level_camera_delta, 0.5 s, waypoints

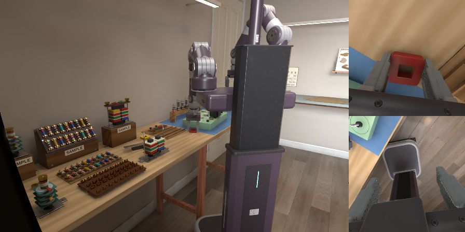R 395 195 1428, 0 100 0, 99 0 15, 94. L 129 482 1434, 0 100 -1, -98 0 18, 51. Base. Camera 498, 0 26 97, 100 0 0

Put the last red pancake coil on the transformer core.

R499500499500500500500 L490463491501499500490 B501500500
